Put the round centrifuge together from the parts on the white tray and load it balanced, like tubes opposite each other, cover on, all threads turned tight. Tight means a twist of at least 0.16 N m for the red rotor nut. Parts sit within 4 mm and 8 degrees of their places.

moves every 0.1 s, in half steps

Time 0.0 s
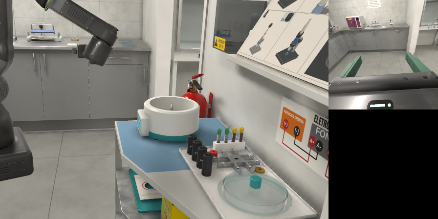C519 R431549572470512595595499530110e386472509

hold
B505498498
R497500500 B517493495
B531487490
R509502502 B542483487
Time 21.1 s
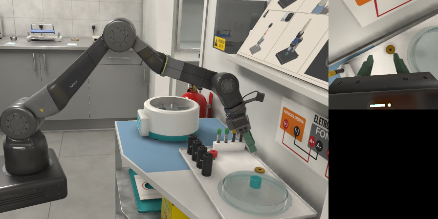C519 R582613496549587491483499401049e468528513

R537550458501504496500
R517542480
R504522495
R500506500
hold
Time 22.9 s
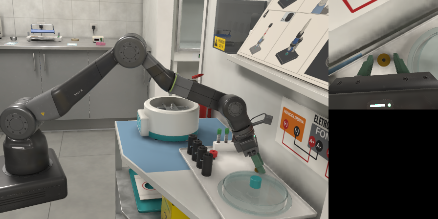C519 R588627491550586491481500402049e476538511

hold
R497498500
R497498500498500499473
hold
hold
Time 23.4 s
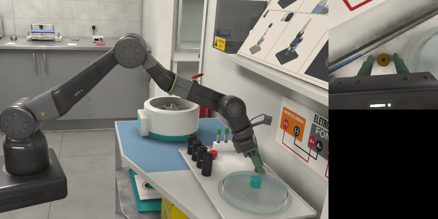C519 R588628491551586490481500402049e476538511

hold
hold
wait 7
R498498499
hold
hold
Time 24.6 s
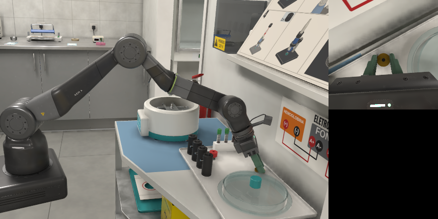C519 R588628490551586490481500402030e476538511

hold
R491474508
R483450517500498500500
R464436535500494500500
R447438555500490500500
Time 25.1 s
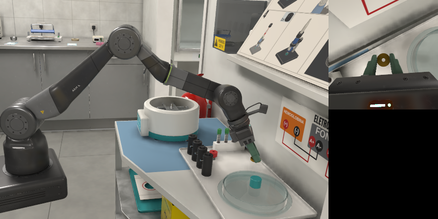C519 R583618496551586492484500401030e471531512

R437442567500488500500
R433450569500488500500
R434456570502486501500
R433458572502486501500
R430460572500486500500
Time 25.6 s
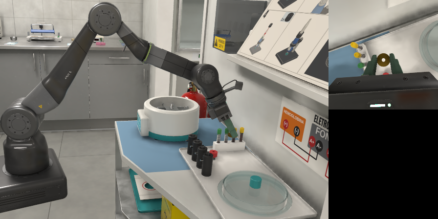C519 R567607513552586498495500400030e454515519

R429462573500484500500
R430464575500484500500
R430466575502484501500
R429468573500482503500
R429470573499482502500
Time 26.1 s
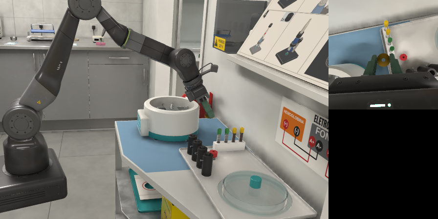C519 R546597535551586506512500401030e437504523

R428472575500482500500
R428474575502480501500
R428476575502480501500
R428478578500480500500
R426482576500480500500
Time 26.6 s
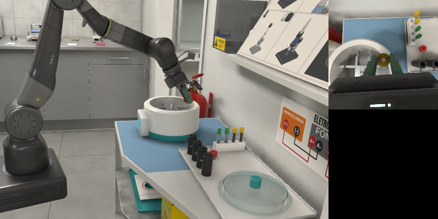C519 R527591556550586515530499405030e421498525

R428488575502480501500
R437500564502480501500
R451514550500484500500
R472526529
R488532511502496501500
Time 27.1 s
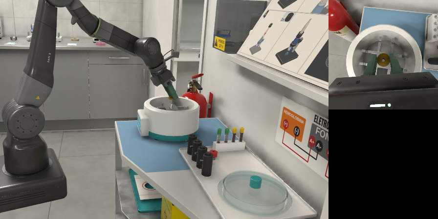C519 R514594570547586521542499409030e414496527

R496522502
hold
hold
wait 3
R500498497
hold
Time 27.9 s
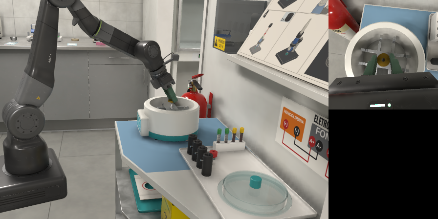C519 R514596570546586522543500410030e415496528

hold
R498500499
hold
hold
R498500499
R498506499
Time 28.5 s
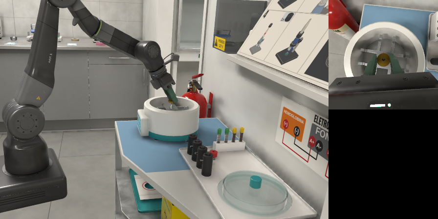C519 R515596570546586522543500410030e415496528

R497510500
R497510500
R497508500
R498510499
R498510499
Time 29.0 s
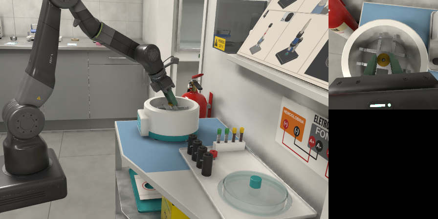C519 R514599570546586522543500410030e416497529

R498510499
R498510499
R498510499
R498510499
R498510499
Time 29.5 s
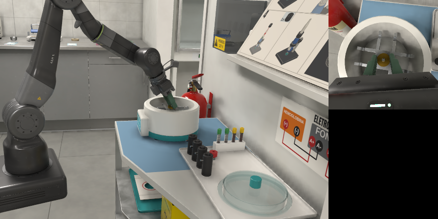C519 R514603570546586522543500410030e418498530

R498508499
R498504499
hold
hold
R498500499500500500510
R498500499500500500511
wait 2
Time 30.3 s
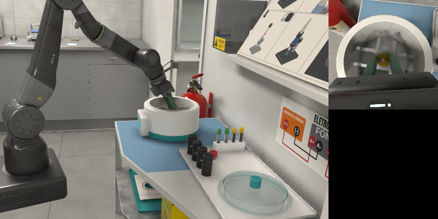C519 R515603570547586522543500410039e419498530

hold
hold
hold
R497472500
R500446497500502500500
R509440484503512505500
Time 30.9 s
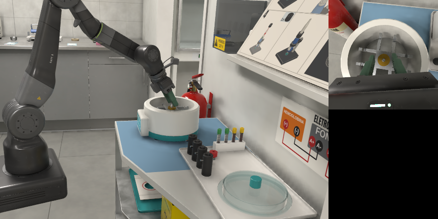C519 R515598570547586522542500409041e416497528

R519454466508524512500
R537472445511538520500
R550488424515550526500
R554504419515558529500
R551512422512560529503
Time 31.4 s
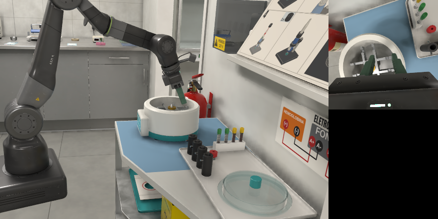C519 R525592554536592516504516401041e423498525

R547516427511560528500
R544518427509562526500
R544522427506562526500
R544526427505562525500
R546530429503562524500
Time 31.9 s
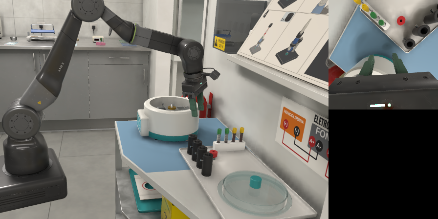C519 R538598534518598508444517419044e441507523

R546532426499562523500
R547542424496562523500
R546552429494558519500
R532558448495542512500
R516556472496526507500
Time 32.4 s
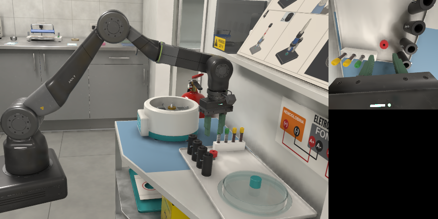C519 R550611516502600501409502458044e461522519

R505550488497512503500
R500544497
R497526500
hold
hold
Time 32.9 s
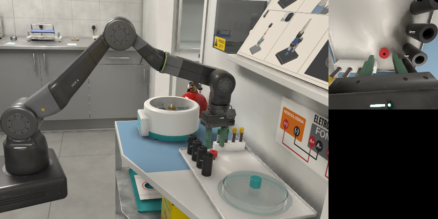C519 R551620514500600500407500463044e466526519

hold
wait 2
R497498503
hold
R496498502
hold
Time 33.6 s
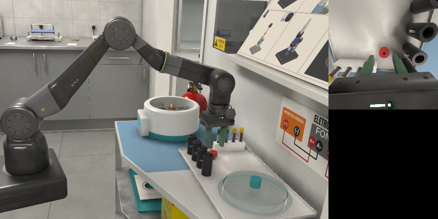C519 R551620514500600500407500463044e465526519

hold
R496514499
R494532495
R495538496
R497530497
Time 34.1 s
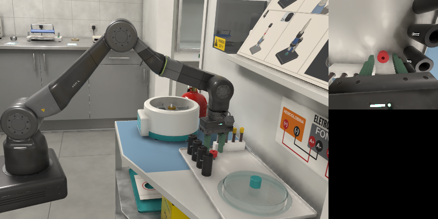C519 R550626513500600500407500463044e467527519

R497516500
R497504500
hold
R499498502500500500472
hold
hold
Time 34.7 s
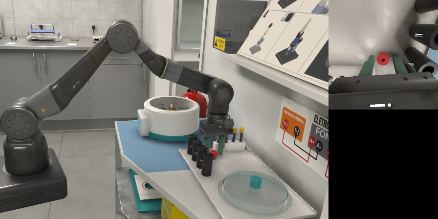C519 R550628514500600500407500463039e468528519

hold
hold
hold
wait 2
R495466503500496500500
R490432512500488500500
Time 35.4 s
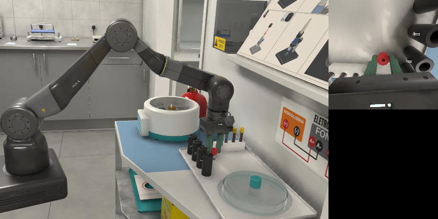C519 R550623514500600500408500461028e467527519

R478412529500476500500
R465414547500464500500
R456420560500456500500
R453426567500450500500
R449432572500446500500
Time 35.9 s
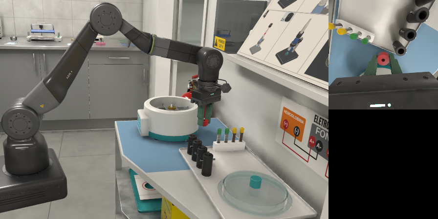C519 R540602529501600500430500429028e454515524

R446438575500444500500
R445446579502444501500
R444450581500442503500
R442456582500442500500
R440464585500442500500
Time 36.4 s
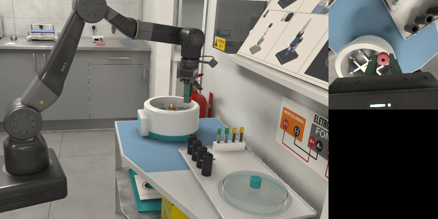C519 R525589551501600500477500403028e439507530

R438476587502444501500
R441490584502448501500
R453512567502458501500
R465530549500468500500
R481542526500482500500
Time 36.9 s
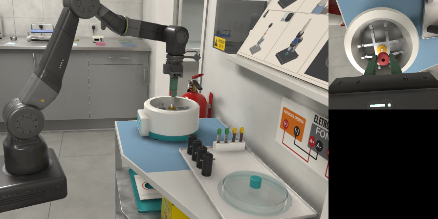C519 R513591569500600499517499402028e431504536

R492540506500492500500
R498524499
R498508499
hold
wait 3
R500498497
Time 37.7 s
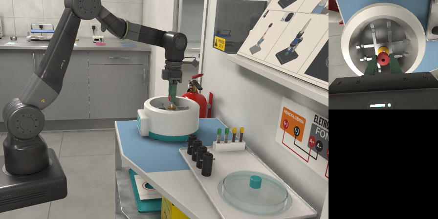C519 R513596570500600500519500402028e432505538

hold
R500500497
hold
hold
hold
R498502499
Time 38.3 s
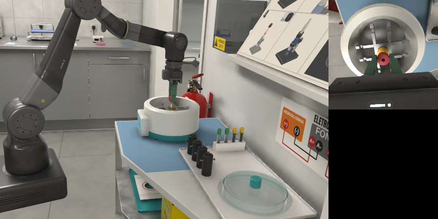C519 R513596569500600500519500402028e432505538

R498508499
R497510497
R497510497
R498510499
R498510499
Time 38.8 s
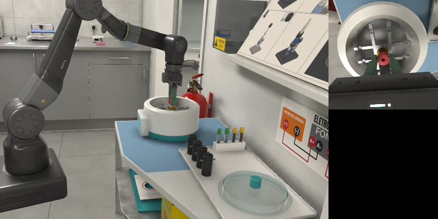C519 R513599569500600499519499402028e433506538

R498510499
R498510499
hold
R498498499
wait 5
R498498499500508500500
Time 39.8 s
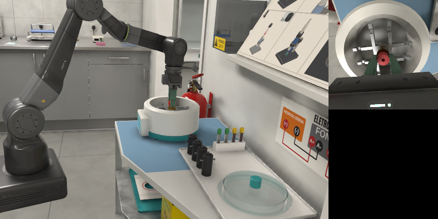C519 R513601569500600500519500402028e433506538

R498498499500544500500
R498498499500584500500
R498498499500604500500
R500498497498606499500
R500498497498606499500
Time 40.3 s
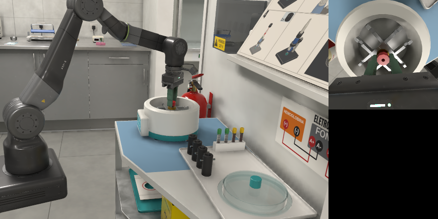C519 R513601569500600500449500414028e434506538

R500498497500608497500
R498498496498608499500
R498498496498608499500
R498498496498608499500
R498498496498606499500
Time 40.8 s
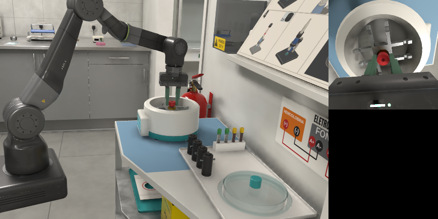C519 R513601569500600500400500498028e434506538

R497498497498606499500
R497498497498608499500
R497498497498608499500
R495498496498606499500
R495498496498606499500
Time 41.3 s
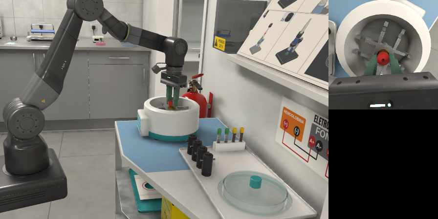C519 R513601569500600501445500584028e434506538

R495498496498608499500
R495498496498608499500
R497498497499608502500
R496498499499606502500
R496498499498606499500
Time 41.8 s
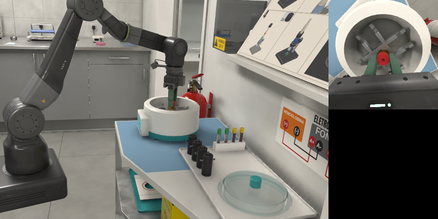C519 R513601569500600500542500591028e434506538

R496498499500608500500
R496500499500608500500
R496500499500606500500
R496500499500606500500
R496500499500608500500
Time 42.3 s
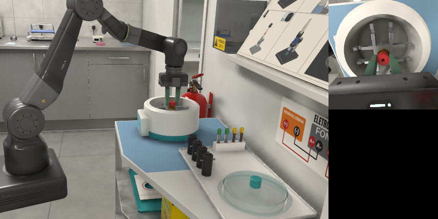C519 R513601569500600500599500513028e433506538

R497500500500608500500
R497500500500608500500
R498500499500600500511
R498500499500562500500
hold
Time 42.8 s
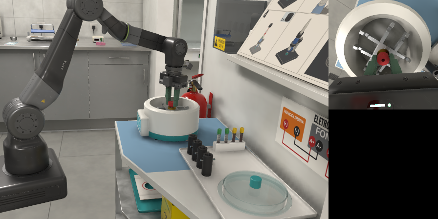C519 R513601569500600500573500432028e434506538

hold
R498498499498500499500
hold
R497498500500492500500
R498498499502456501500
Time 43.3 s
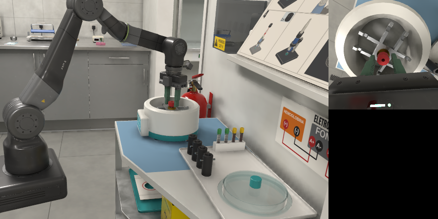C519 R513601569500600500574500433039e433506538

R498498499500418500500
R498498499500400500500
R497498500500396500500
R498500499502396501500
R498500499502396501500
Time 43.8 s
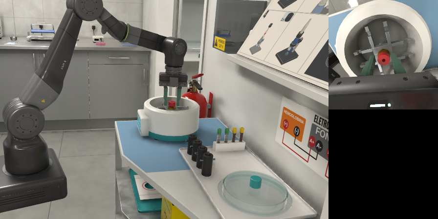C519 R513601569500600500600500505039e433506538

R498498499500396500500
R498498499500396500500
R498498499500396500500
R498498499500398500500
R498498499500396500500
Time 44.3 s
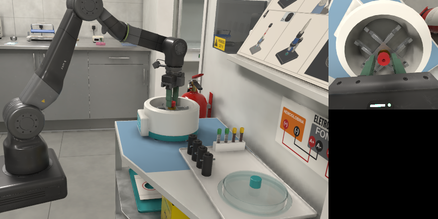C519 R513601569500600500543500590039e433506538

R498500499500396500500
R498500499500396500500
R497498500499396502500
R497498500499396502500
R500498500500396500500
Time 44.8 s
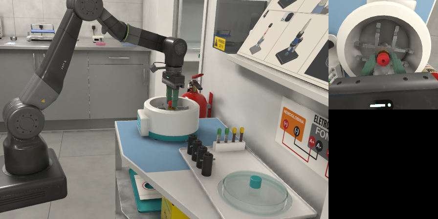C519 R513601569500600500448500586039e433506538

R498498499502396501500
R498498499502398501500
R498500499500398500500
R498498499500396500500
R498498499500396500500
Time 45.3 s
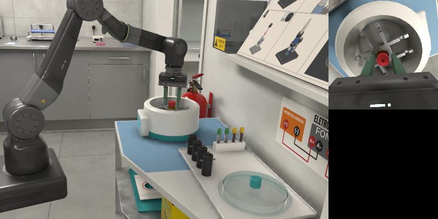C519 R513601569500600500400500505039e434506538

R498498499500396500500
R498500499500396500500
R498498499500396500500
R498498499500396500500
R498498499500396500500
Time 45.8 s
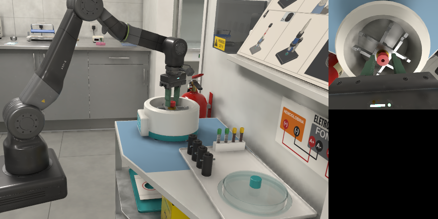C519 R513601569500600500433500426039e434506538

R498498499502396501500
R497498500502404501500
R498500499500440500500
hold
hold
